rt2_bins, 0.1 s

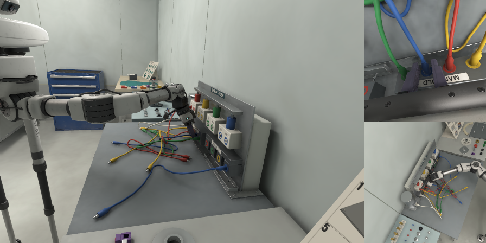R 876 259 864, 38 12 -91, -34 94 -2, 25. Base. Camera 926 -680 1240, -10 94 -32, 99 13 5

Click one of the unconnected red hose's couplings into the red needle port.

0 127 127 133 128 129 126 197 128 128 128
